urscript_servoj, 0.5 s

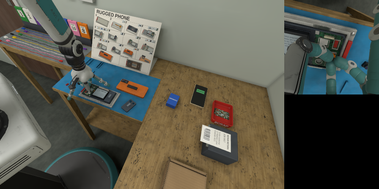R joints -28 35 129 -1 16 -43, 403 179 24, 1 0 -100, 32 95 0, 5, tips 0 -9 132, 102 -33 139, 7 9 132, -7 8 133, -105 -34 136. Torso joints 743. Base. Camera 235 -355 604, 47 40 -79, 69 -72 4
servoj([-0.4813, 0.6146, 2.2477, -0.0167, 0.2727, -0.7448])
rq_move(247)
set_thumb([0.000, -0.009, 0.132])
set_index([0.102, -0.033, 0.139])
set_middle([0.007, 0.009, 0.132])
set_ring([-0.007, 0.008, 0.133])
set_little([-0.105, -0.034, 0.136])
set_torso([0.743])
set_base([0.000, 0.000, 0.0000])

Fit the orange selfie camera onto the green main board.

servoj([-0.4823, 0.6317, 2.2388, -0.0160, 0.2677, -0.7445])
rq_move(255)
set_thumb([0.000, -0.008, 0.131])
set_index([0.106, -0.034, 0.135])
set_middle([0.004, 0.008, 0.130])
set_ring([-0.005, 0.007, 0.131])
set_little([-0.106, -0.034, 0.136])
set_base([0.000, 0.000, 0.0002])
